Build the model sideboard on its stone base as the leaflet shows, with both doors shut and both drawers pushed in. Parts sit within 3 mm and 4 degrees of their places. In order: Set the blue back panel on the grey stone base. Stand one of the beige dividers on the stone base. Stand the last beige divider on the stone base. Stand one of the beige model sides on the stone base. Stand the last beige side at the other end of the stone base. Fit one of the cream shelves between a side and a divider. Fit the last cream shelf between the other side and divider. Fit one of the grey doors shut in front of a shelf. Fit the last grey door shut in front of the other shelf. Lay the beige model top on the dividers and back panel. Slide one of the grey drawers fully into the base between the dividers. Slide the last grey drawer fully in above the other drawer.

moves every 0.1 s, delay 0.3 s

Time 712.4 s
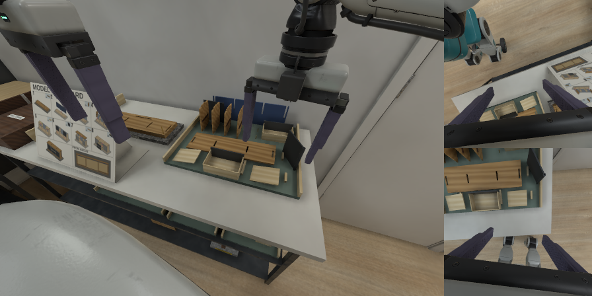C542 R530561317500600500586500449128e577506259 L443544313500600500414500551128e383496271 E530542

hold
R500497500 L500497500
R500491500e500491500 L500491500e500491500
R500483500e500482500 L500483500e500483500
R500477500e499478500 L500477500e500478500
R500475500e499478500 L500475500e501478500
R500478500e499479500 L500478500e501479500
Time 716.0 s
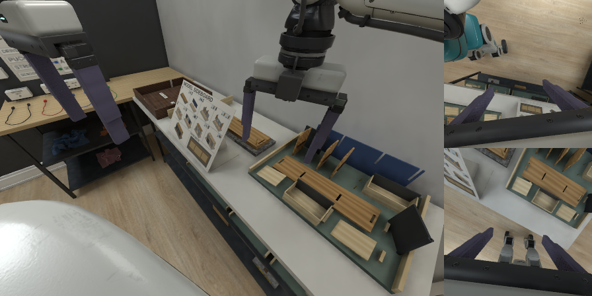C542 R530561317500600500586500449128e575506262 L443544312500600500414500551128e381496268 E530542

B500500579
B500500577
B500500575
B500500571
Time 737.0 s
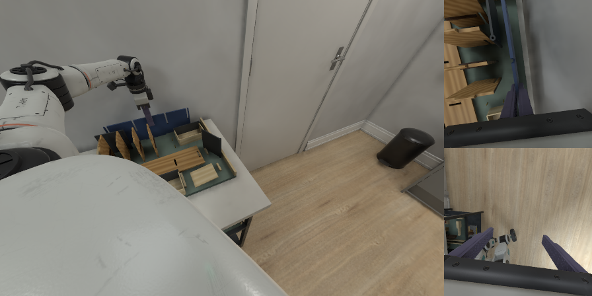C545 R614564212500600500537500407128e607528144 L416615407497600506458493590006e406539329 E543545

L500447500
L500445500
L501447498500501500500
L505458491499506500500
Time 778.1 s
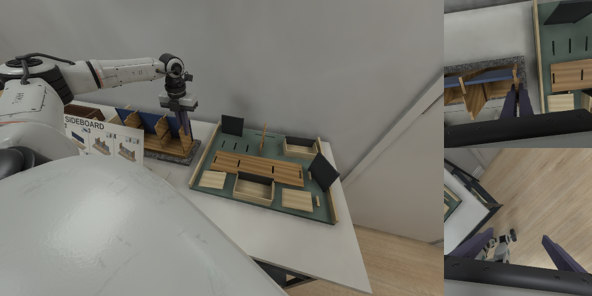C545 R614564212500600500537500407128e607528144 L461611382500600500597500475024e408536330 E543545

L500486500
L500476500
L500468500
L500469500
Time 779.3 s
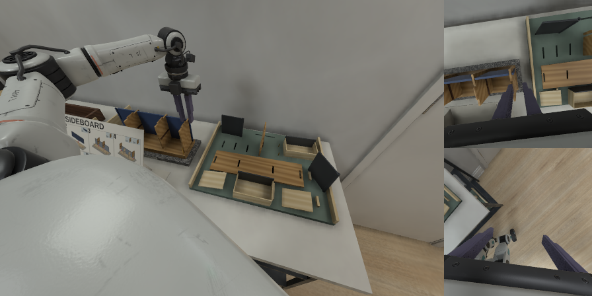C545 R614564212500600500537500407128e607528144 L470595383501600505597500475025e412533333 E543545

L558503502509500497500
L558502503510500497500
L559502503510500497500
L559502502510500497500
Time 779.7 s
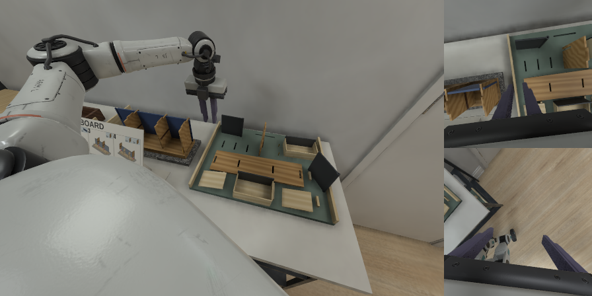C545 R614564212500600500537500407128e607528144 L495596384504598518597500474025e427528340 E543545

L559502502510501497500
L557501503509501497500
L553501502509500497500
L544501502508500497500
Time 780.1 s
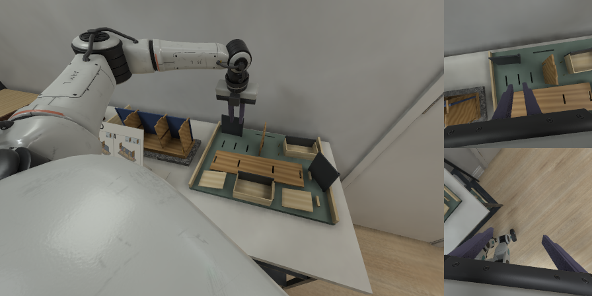C545 R614564212500600500537500407128e607528144 L522597385508594533597501474025e447527344 E543545

L531501502505501498500
L517500501503501498500
L506500501
L501500500
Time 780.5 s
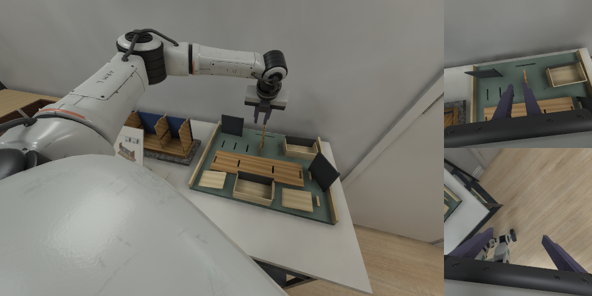C545 R614564212500600500537500407128e606528144 L543598385511589543597501474025e463528343 E543545

hold
hold
L499509501e502500500
L500519500
L500523500501500500500
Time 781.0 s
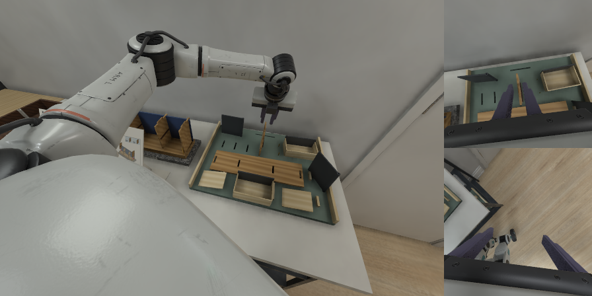C545 R614564212500600500537500407128e607528144 L546597386513588545596500473025e464528343 E543545

L500524500
L500525500
L500525500
L499522500
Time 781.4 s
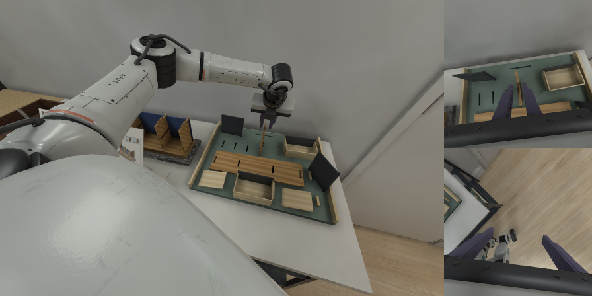C545 R614564212500600500537500407128e607528144 L546605386513588546596500473025e465531343 E543545

L500516500
L500509500
hold
hold
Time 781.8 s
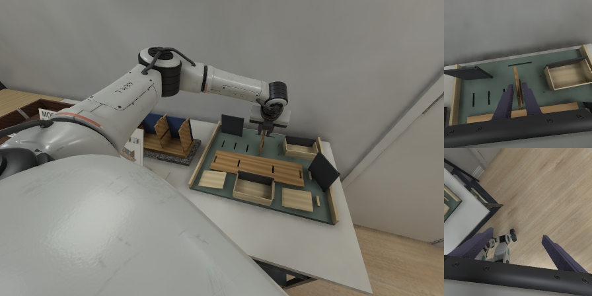C545 R614564212500600500537500407128e607528144 L546616386512588546596500473025e466536343 E543545

L500500500500500500476
hold
hold
hold
hold
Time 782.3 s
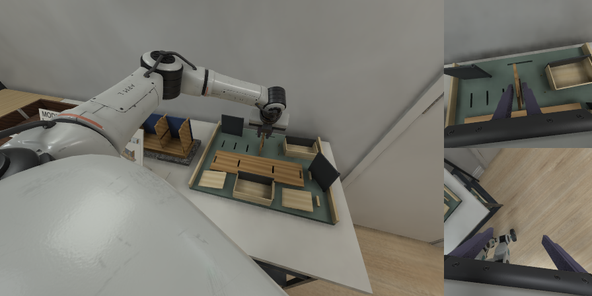C545 R614564212500600500537500407128e607528144 L546617386512588546596500473025e467536343 E543545

hold
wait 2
L500491500
L500480500
L500467500
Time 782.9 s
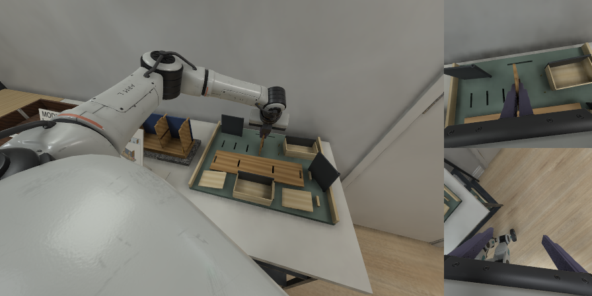C545 R614564212500600500537500407128e607528144 L546617386513588546596500473006e467536343 E543545

L500457500
L500447500e496474498
L500442500
L499441500
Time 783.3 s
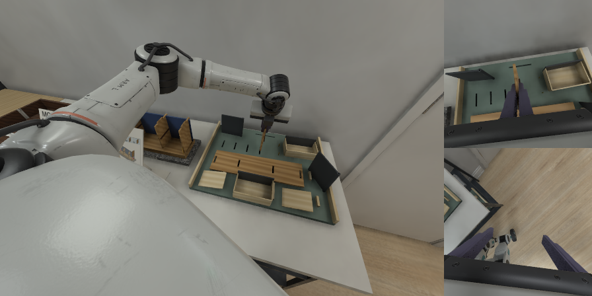C545 R614564212500600500537500407128e607528144 L546603386513588546596500473006e465531343 E543545

L496443500
L485452502
L470464504
L455480506
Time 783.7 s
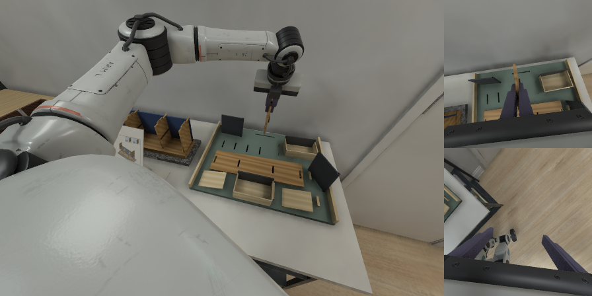C545 R614564212500600500537500407128e607528144 L545578386513588546596500473006e463520342 E543545

L445493507
L441500508
L440501508499499501500e448508492
L441500507e449509488
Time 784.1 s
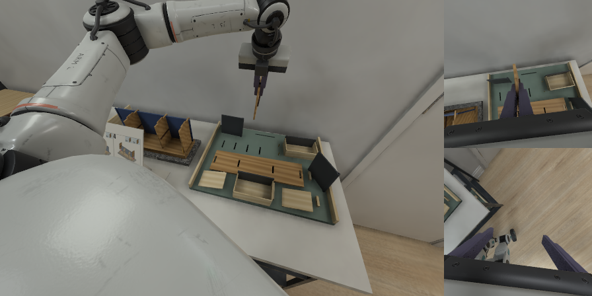C545 R614564212500600500537500407128e607528144 L527567388513588546596500473006e445518342 E543545

L441500507
L440501507
L441500507
L441500507
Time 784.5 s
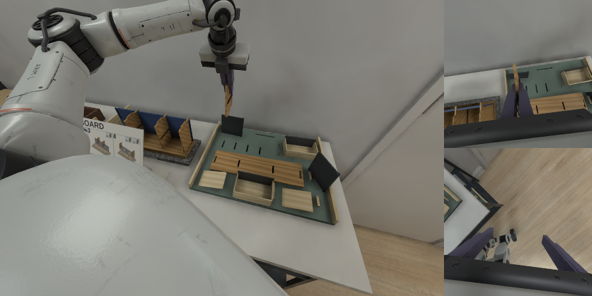C545 R614564212500600500537500407128e607528144 L500568391513588546596500474006e422523337 E543545

L441500507
L441500507
L441500508
L441500508
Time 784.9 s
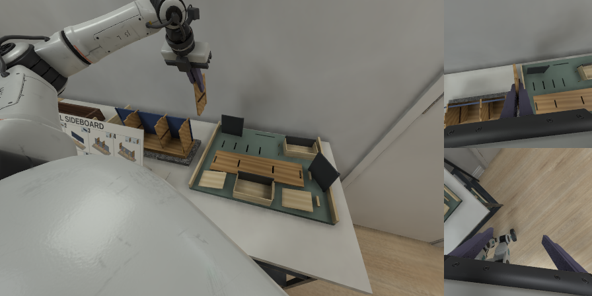C545 R614564212500600500537500407128e607528144 L474568394512588545596500474006e404532327 E543545

L440500507
L440500507e485519480
L441500508
L442500508500499500500
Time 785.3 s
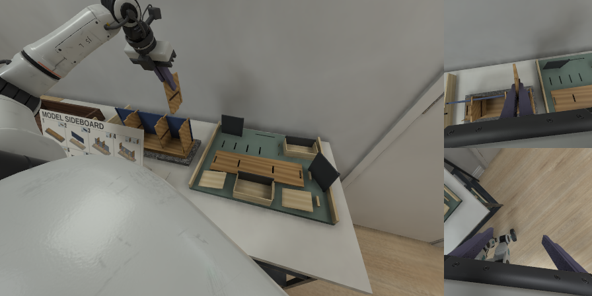C545 R614564212500600500537500407128e607528144 L447568398512588545596500474006e393540317 E543545

L441500507
L440500507
L440500507
L441500507e500504499
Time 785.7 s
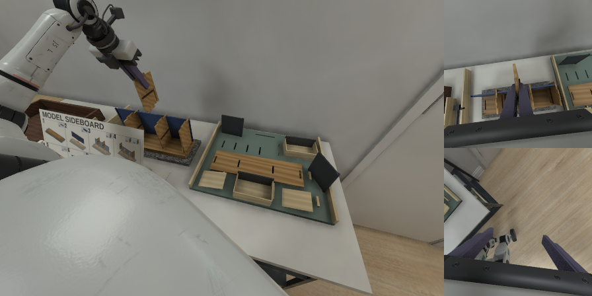C545 R614564212500600500537500407128e606528144 L421568401513588545597499474006e389546310 E543545

L442499508
L445499508
L449499507
L461499506
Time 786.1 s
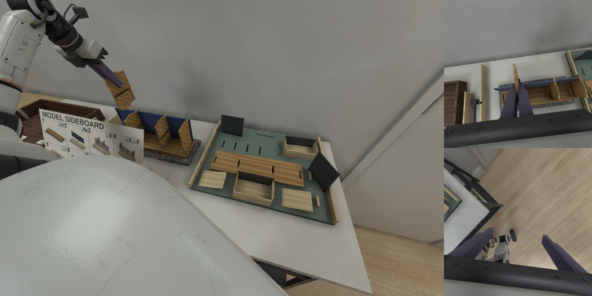C545 R614564212500600500537500407128e607528144 L394568404513588545597499474006e389547309 E543545

L475499504
L488499503
L497499501
hold
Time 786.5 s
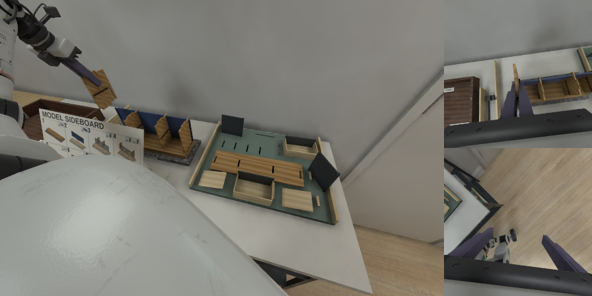C545 R614564212500600500537500407128e607528144 L377568406513588545597499474006e391542313 E543545

hold
L500511500
L501523500
L500529500e495514490
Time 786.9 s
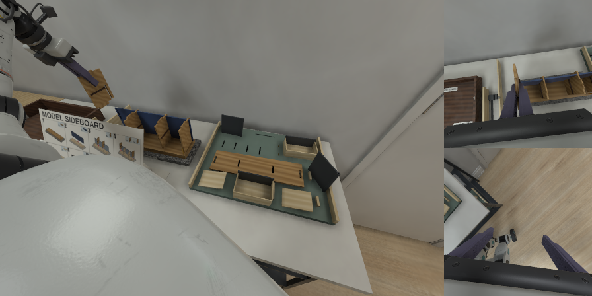C545 R614564212500600500537500407128e607528144 L376568407512588545597500474006e391542313 E543545

L500530500
L501531500
L500532499
L500528500
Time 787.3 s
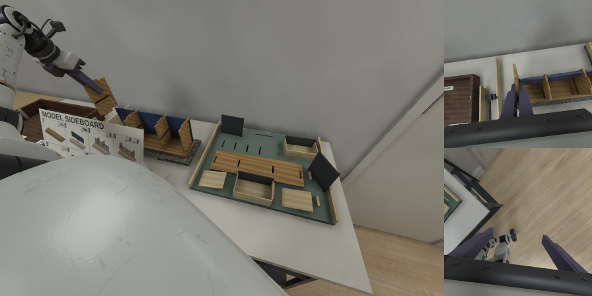C545 R614564212500600500537500407128e607528144 L376580407512588545597500475006e388547309 E543545

L500522500
L500516500
L500513499e501509497
L500516500e501508497
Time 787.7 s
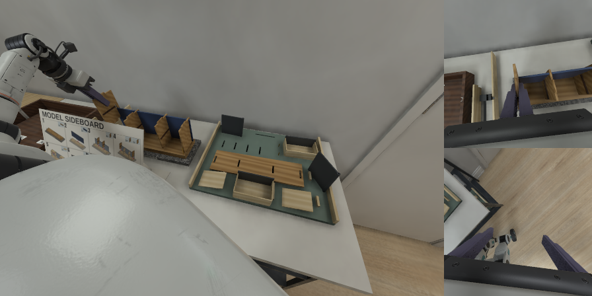C545 R614564212500600500537500407128e607528144 L376592407512588545597500475006e387550306 E543545

L500520500e500506496
L499523500
L500522500
L500517500
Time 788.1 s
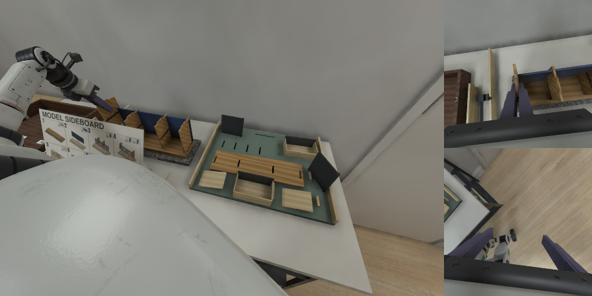C545 R614564212500600500537500407128e607528144 L376600407512588545597500475006e387554304 E543545

L500512500
L500509500
L500507499
L500504500
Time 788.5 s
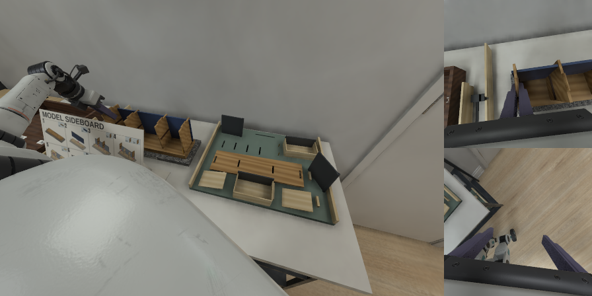C545 R614564212500600500537500407128e607528144 L376608407512588545597500474006e387555304 E543545

hold
hold
hold
L500501500500501500519
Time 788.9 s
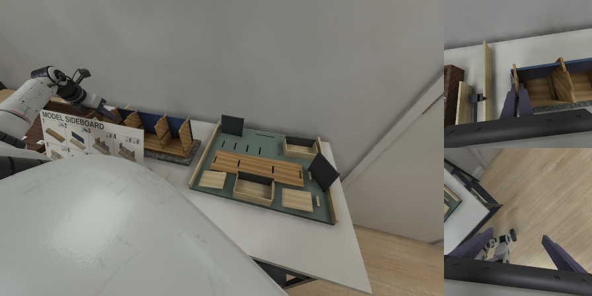C545 R614564212500600500537500407128e607528144 L376610407512588546597500475006e387556303 E543545

hold
L500501500500500500500
hold
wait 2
L500495500
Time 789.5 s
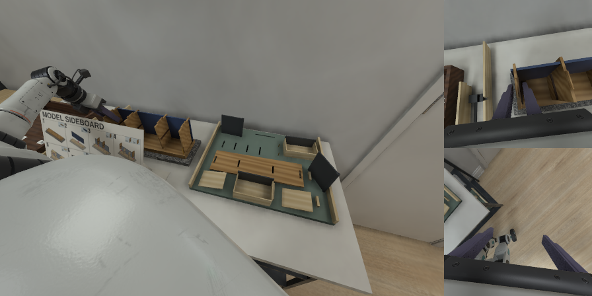C545 R614564212500600500537500407128e607528144 L376610407512588546597500474025e387556303 E543545

L500485500
L500476500e500496502
L500469500e501495504
L500470500
L500477500
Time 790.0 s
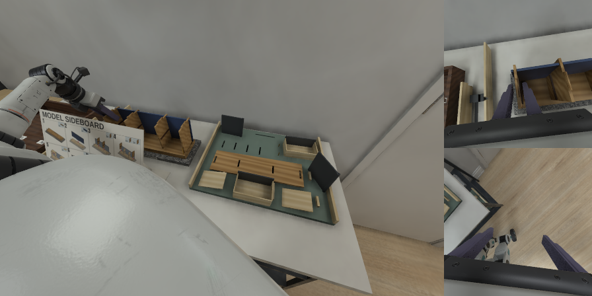C545 R614564212500600500537500407128e607528144 L376606407512588546597500474025e387555304 E543545

L505486497
L512494492498500500500
L522500485497500500500
L534501478495500500500e495509486
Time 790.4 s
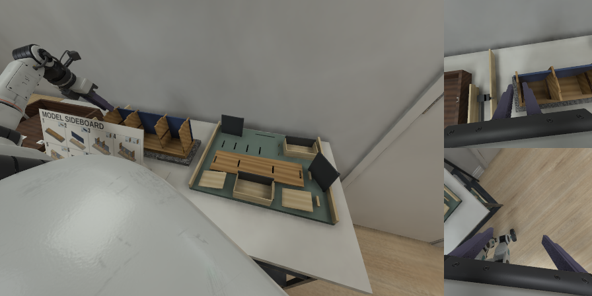C545 R614564212500600500537500407128e607528144 L376594406512588546597500474025e386552304 E543545

L542501472494500499500e496511486
L548501470494500499500e496508487
L549501468493500499500e497505490
L550501467492501499500e498502494
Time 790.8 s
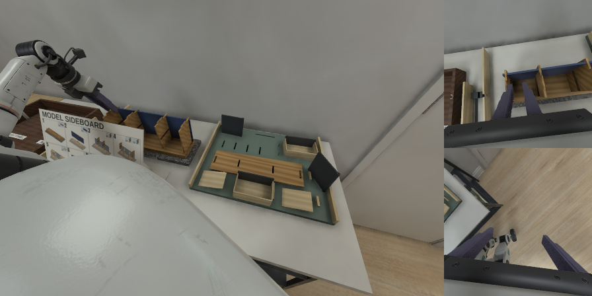C545 R614564212500600500537500407128e607528144 L388593399512590541597499474025e384556299 E543545

L550501467492501499500e499502497
L550502467493500499500e500501500
L551501467493500499503e501499503
L551501467492501499500e502495508
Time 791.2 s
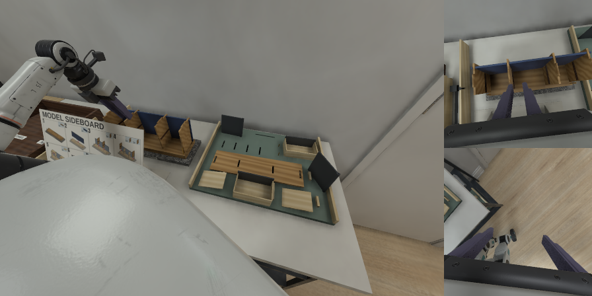C545 R614564212500600500537500407128e607528144 L409594384512594532597496474025e383557295 E543545

L551501467492501499518e503495511
L550501467492501499500e505493515
L551500467492500498530e506489518
L551500467493500498500e508486521
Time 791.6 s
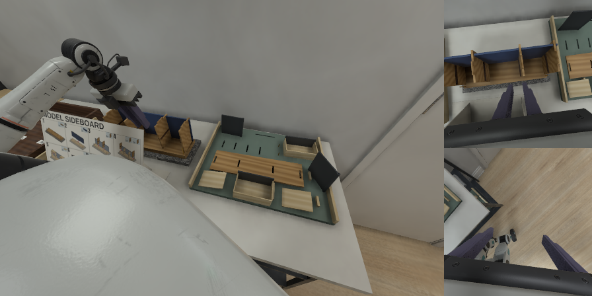C545 R614564212500600500537500407128e607528144 L432594370512597523597494475025e384556298 E543545

L550501467493501499515e510483524
L551500467492501499500e513480528
L551500467492500499515e519478532
L551500467493500499500
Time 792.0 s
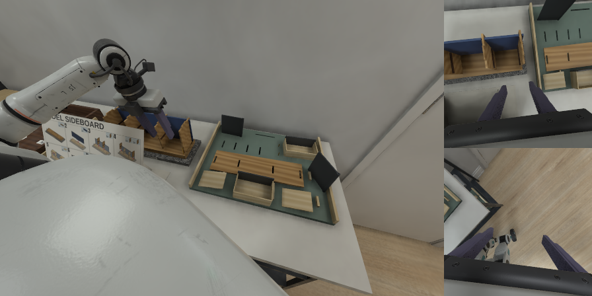C545 R614564212500600500537500407128e607528144 L454594355513598513597491476068e387550307 E543545

L548504469493500499515
L544512471493500498500
L534525478494500498500
L519541488
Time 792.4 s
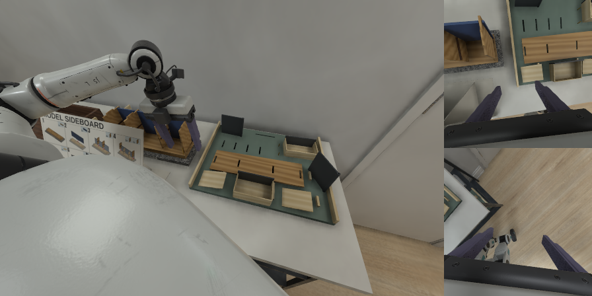C545 R614564212500600500537500407128e607528144 L475594341513599503596488477099e397539321 E543545

L508550495
L503551499
L501543500
L501531500
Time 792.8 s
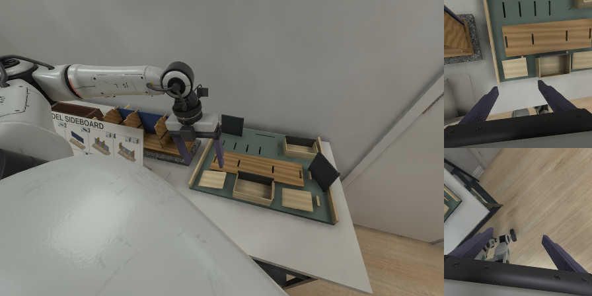C545 R614564212500600500537500407128e607528144 L487608333513599496596486477103e404536327 E543545

L500519501
hold
L500501500
hold
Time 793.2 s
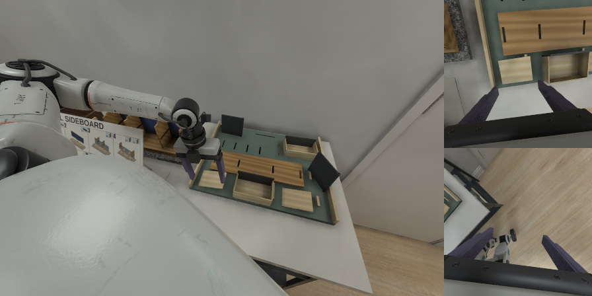C545 R614564212500600500537500407128e607528144 L488625333514599496596485478103e407537329 E543545

hold
L502512500
L504523499499500500500
L504522499
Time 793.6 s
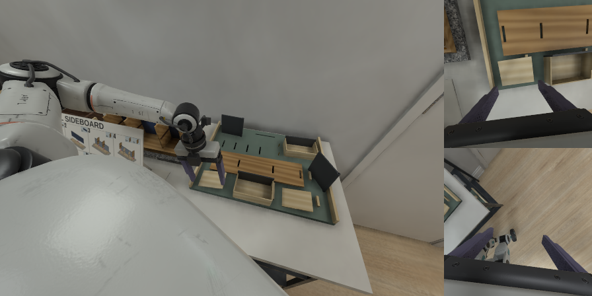C545 R614564212500600500537500407128e607528144 L488626333514599496596485477103e406537329 E543545

L503516500
L501509500500500500500
hold
hold
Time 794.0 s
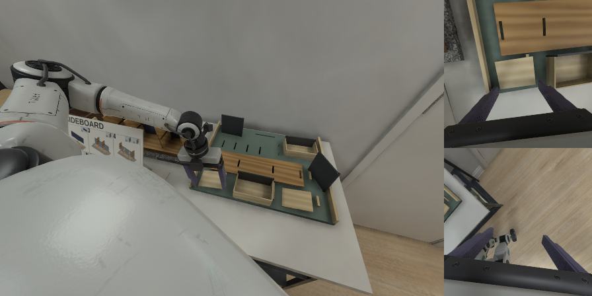C545 R614564212500600500537500407128e607528144 L489634332514599495596485478103e411538332 E543545

L500500500500500500460
L500500500500500500460
L500500500500500500460
L500500500500500500490
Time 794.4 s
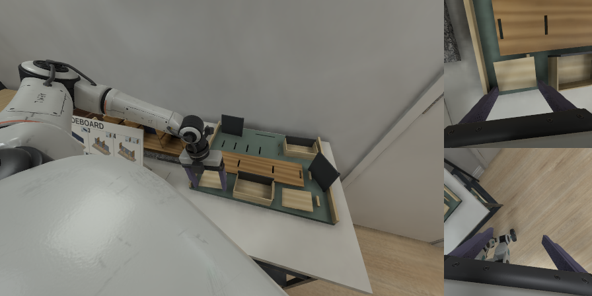C545 R614564212500600500537500407128e607528144 L489635332514599495596486478103e412538333 E543545

L500500500500500500490
L500500500500500500490
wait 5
L500491500
L500481500
L500470500
L500460500
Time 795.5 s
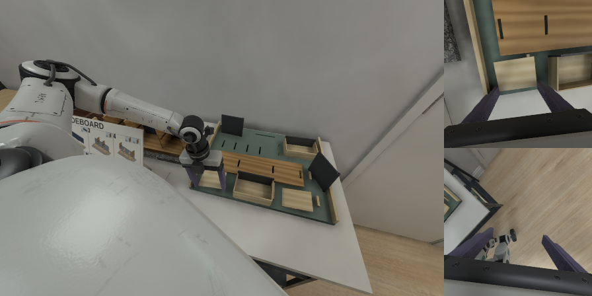C545 R614564212500600500537500407128e607528144 L489635332514599495596486477098e411537332 E543545

L500451500
L500446500
L499444500
L495446503
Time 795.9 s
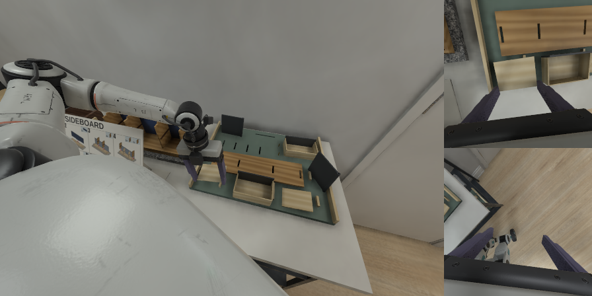C545 R614564212500600500537500407128e607528144 L489620333514599496596485478098e406536329 E543545

L482457509500501502500
L469471516500501504500
L458485523501500505500
L450496527502500506500
